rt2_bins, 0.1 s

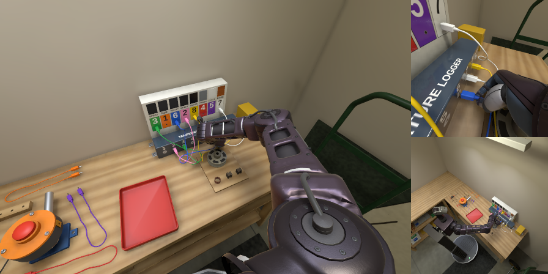R 534 -399 37, 47 -2 -88, -32 -93 -15, 0, tips 6 39 101, 14 43 105, 6 37 53, -9 35 47, -18 35 43. Base. Head -37 46. Camera 109 -23 639, 56 -43 -71, -60 -80 1

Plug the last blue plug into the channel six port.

0 128 128 128 128 128 128 255 128 128 128 128 128 128 128 128 128 128 128 128 128 128 128 128 128 128 128 128
